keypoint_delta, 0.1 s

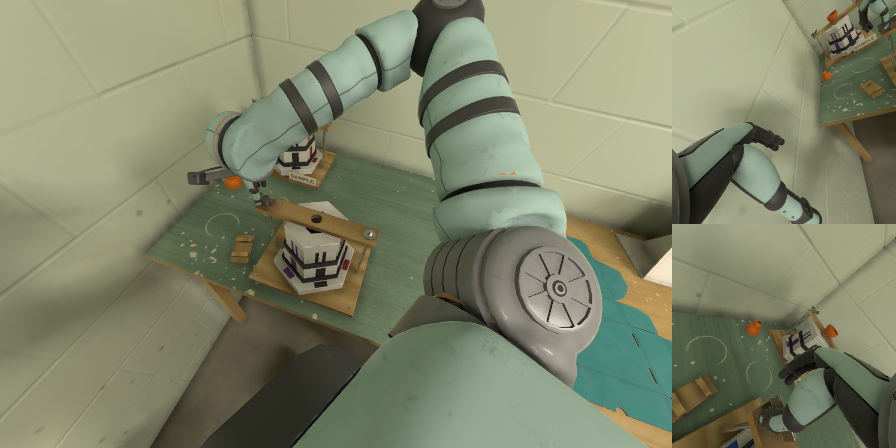R -136 360 361, 0 100 0, -19 1 98, 45, tips 13 10 104, 17 68 105, 4 68 105. L -434 245 10, 0 100 0, 38 0 -93, 81, tips 13 11 103, 18 -88 105, 3 -90 105. Base. Head -42 46. Camera 568, 8 78 62, 100 -10 0

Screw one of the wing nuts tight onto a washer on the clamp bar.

R495501512501500495499500504t500500500i500500500 L500500500498500504502500495i500499500m500500500 B500500500
